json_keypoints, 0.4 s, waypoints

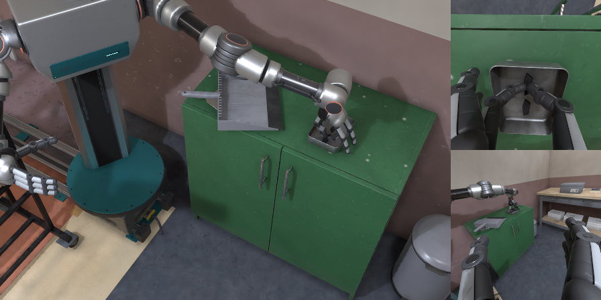R 567 -229 1112, 27 95 -16, 96 -28 -1, 126, tips 0 -75 145, 23 74 147, 0 74 147, -23 74 147. L 627 616 826, 2 1 -100, -88 -48 -2, 0, tips 0 11 144, 23 -82 143, 0 -7 145, -23 -83 142. Base. Camera 1496 -212 2180, -56 29 -78, 46 89 0
{"right": {"points": [535.1, -342.8, 1130.9, 497.2, -208.7, 1112.5, 637.7, -248.9, 1110.9], "thumb": [0.0, -75.3, 145.1], "index": [23.0, 73.6, 146.7], "middle": [0.0, 73.6, 146.7], "ring": [-23.0, 73.6, 146.7]}, "left": {"points": [624.2, 615.5, 946.0, 617.7, 611.7, 825.8, 635.3, 621.2, 826.2], "thumb": [0.0, 10.5, 143.7], "index": [23.0, -82.1, 143.3], "middle": [0.0, -6.6, 145.3], "ring": [-23.0, -83.1, 142.3]}, "base": [0.0, 0.0, 0.000]}

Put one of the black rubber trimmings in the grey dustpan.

{"right": {"points": [535.1, -342.8, 1130.8, 497.3, -208.7, 1112.4, 637.8, -249.0, 1110.8]}, "left": {"points": [624.3, 615.5, 956.8, 617.8, 611.7, 836.7, 635.3, 621.2, 837.1], "thumb": [0.0, 8.2, 142.3], "index": [23.0, -82.7, 142.5], "middle": [0.0, -2.3, 143.5], "ring": [-23.0, -82.3, 142.6]}}
